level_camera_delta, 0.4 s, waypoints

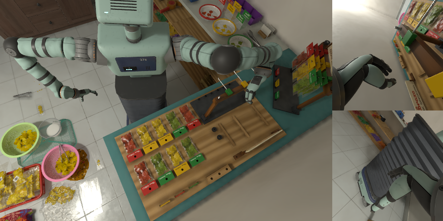R -497 1037 554, 0 100 -1, 82 1 57, 81, tips 13 -10 103, 18 89 104, 3 90 105. L 423 660 360, 29 88 -38, 68 9 73, 19, tips 13 -25 104, 18 -56 105, 3 -56 105. Base. Camera 1749, 4 91 41, 100 -4 0

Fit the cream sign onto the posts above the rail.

R500500500 L586528437484451500501t500502500i500501500m500500500 B500500500
